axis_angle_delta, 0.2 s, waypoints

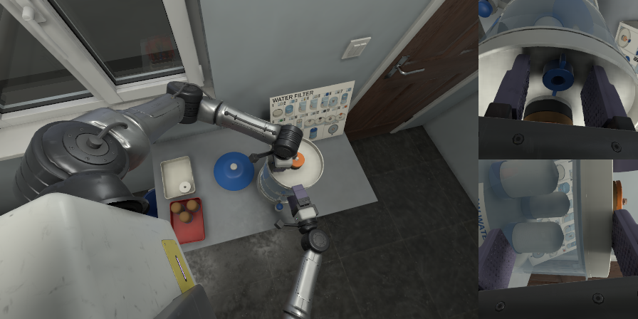R 447 82 1056, 27 95 -17, 5 17 98, 94. L 448 211 1100, 1 0 -100, 46 89 0, 51. Base. Head 60 69. Camera 188 48 1819, 18 31 -93, 87 -50 0

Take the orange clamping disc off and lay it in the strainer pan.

right position: -0.1 -0.1 -0.5; rotation: -0.99 -0.05 -0.10 1.1
left position: 0.2 -0.1 3.2; gripper: 7.2
head: -0.1 0.0
